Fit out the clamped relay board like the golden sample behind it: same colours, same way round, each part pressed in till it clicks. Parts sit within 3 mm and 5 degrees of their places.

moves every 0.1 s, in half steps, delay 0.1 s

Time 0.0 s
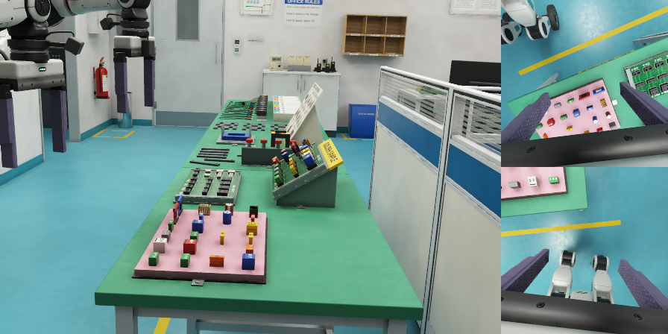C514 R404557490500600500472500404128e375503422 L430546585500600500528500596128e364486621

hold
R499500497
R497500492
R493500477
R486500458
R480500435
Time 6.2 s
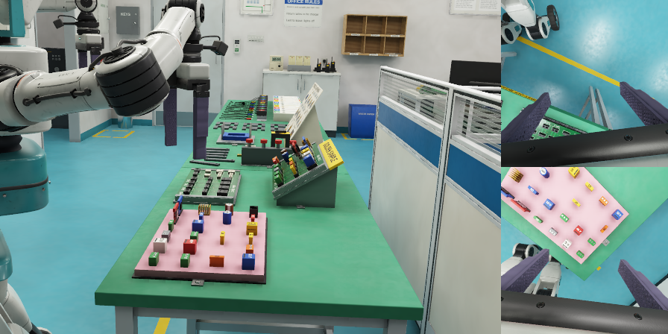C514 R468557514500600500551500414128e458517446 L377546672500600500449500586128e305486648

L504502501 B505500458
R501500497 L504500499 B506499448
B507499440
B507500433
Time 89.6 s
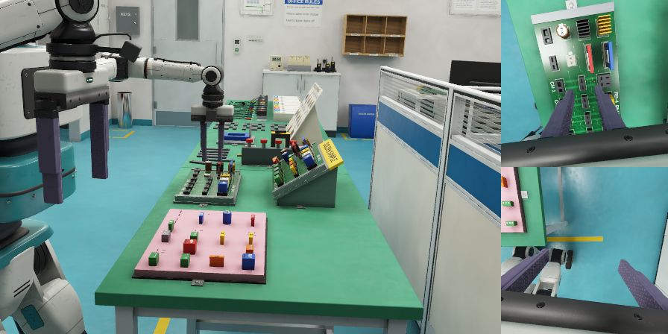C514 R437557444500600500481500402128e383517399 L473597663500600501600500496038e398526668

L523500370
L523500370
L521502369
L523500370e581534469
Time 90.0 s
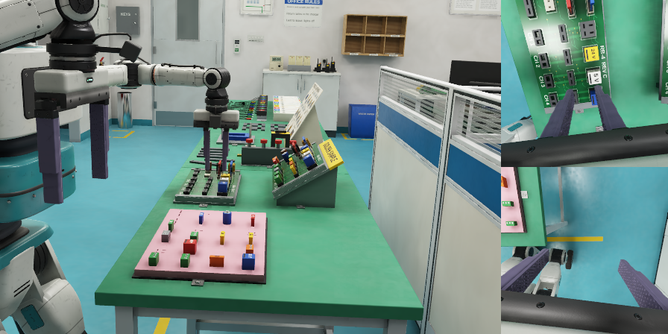C514 R437557444500600500481500402128e383517399 L478597631500600501600500496038e413534665

L523500370e587532458
L523500370e591530447
L521502369
L523500370
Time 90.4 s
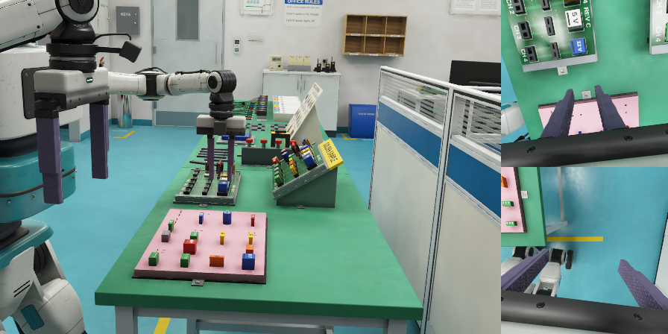C514 R437557444500600500481500402128e383517399 L482597607500600501600500496038e428539657

L521502378
L519502388
L514510413
L508522442
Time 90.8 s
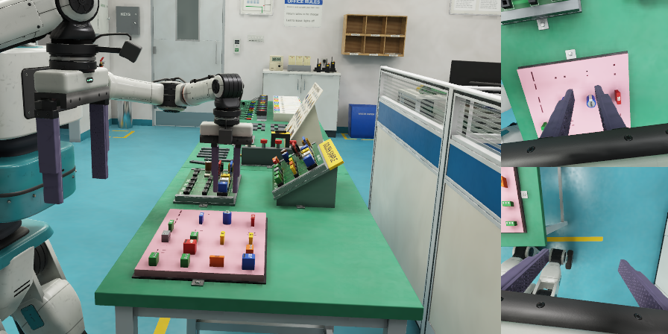C514 R437557444500600500481500402128e383517399 L487598577500600500600500496038e448546637

L506526471498502499500
L502526489
L501520498
L502510501
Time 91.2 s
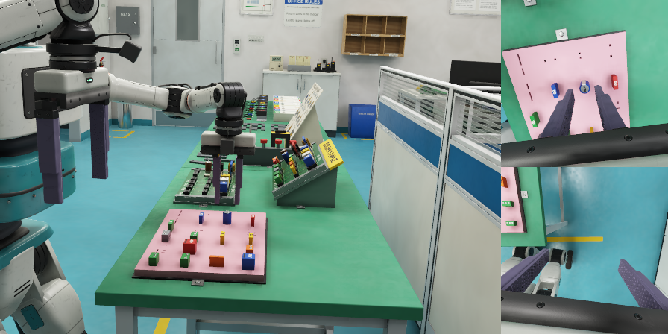C514 R437557444500600500481500402128e383517399 L488603572500600500600500496038e449548635

hold
L499502502
hold
L500500500
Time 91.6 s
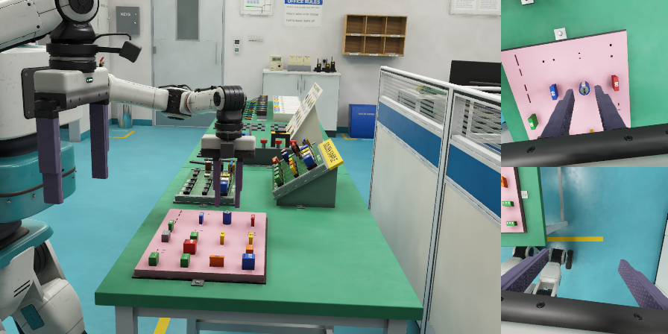C514 R437557444500600500481500402128e383517399 L488604572500600500600500495038e449548635

L500500500500500500493
L500510500
L500526500
L500536500
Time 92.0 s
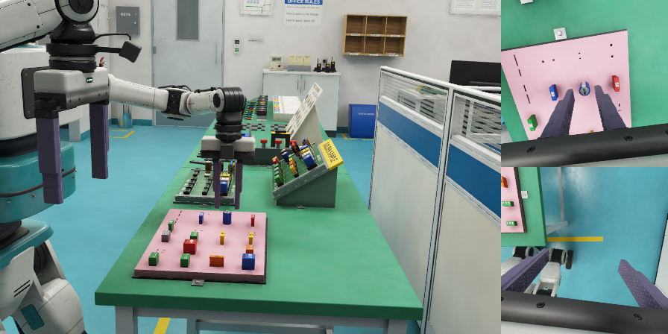C514 R437557444500600500481500402128e383517399 L488606572500600500600500495038e449549635

L500534500
L500522500
hold
hold
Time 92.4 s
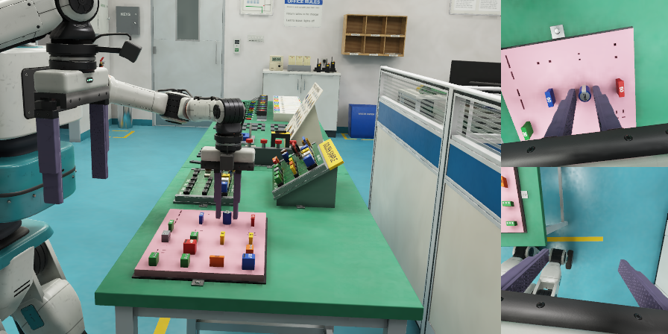C514 R437557444500600500481500402128e383517399 L488611572500600500600500496031e448551635

L500498500500498500469
hold
L500500500500500500500
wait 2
L500488500
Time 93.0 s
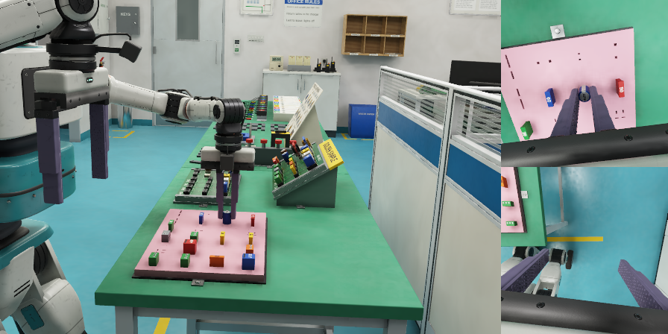C514 R437557444500600500481500402128e383517399 L488611572500600500600500496020e448551635

L500474500
L500458500
L500448504
L497442517e500470512
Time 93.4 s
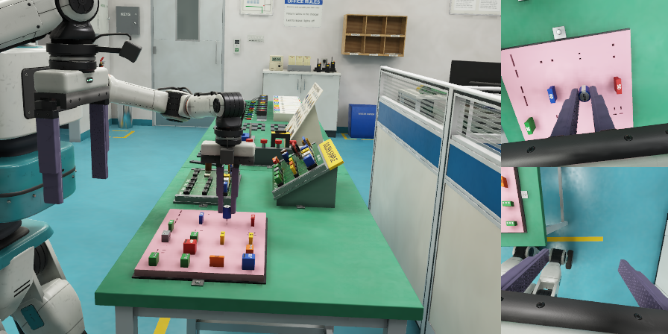C514 R437557444500600500481500402128e383517399 L488606572500600500600500496020e449549635

L492446533
L488458560
L484472586
L480486604
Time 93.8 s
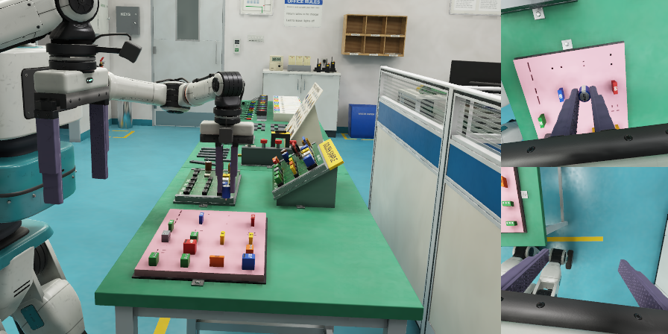C514 R437558444500600500481500402128e383517399 L487595579500600500600500496020e446544641

L477496614
L477500619
L477500619
L478500617
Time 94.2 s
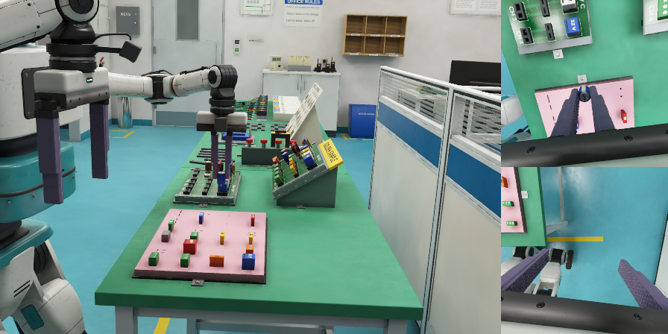C514 R437557444500600500481500402128e383517399 L482593607500600499600500496020e425538659

L480500618
L479500620
L477500619
L477500619
